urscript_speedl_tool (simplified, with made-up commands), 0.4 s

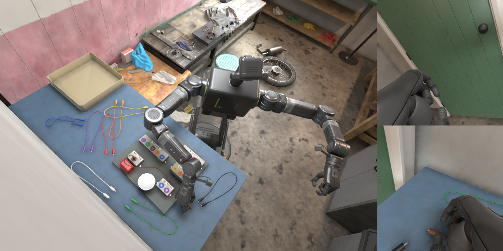R 149 1070 193, 32 92 -22, -57 0 -82, 11, tips 17 29 106, 18 66 107, 6 43 74, -10 40 66, -21 39 59. L 728 914 251, -26 91 -33, 13 37 92, 11, tips 17 -29 106, 18 -65 108, 6 -43 74, -10 -40 66, -22 -39 60. Base. Camera 1103, 11 85 52, 99 -13 0

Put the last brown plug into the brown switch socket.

right: speedl(in_tool([-0.022, 0.008, 0.056, 0.01, 0.00, -0.02]), a=5)
right: rq_move(226)
right: set_thumb([0.000, 0.000, 0.000])
right: set_index([0.000, 0.000, 0.000])
right: set_middle([0.000, 0.000, 0.000])
right: set_ring([0.000, 0.000, 0.000])
right: set_little([0.000, 0.000, 0.000])
left: speedl(in_tool([0.000, 0.000, 0.000, 0.00, 0.00, 0.00]), a=5)
left: rq_move(227)
left: set_thumb([0.000, 0.000, 0.000])
left: set_index([0.000, 0.000, 0.000])
left: set_middle([0.000, 0.000, 0.000])
left: set_ring([0.000, 0.000, 0.000])
left: set_little([0.000, 0.000, 0.000])
set_base([0.000, 0.000, 0.000])
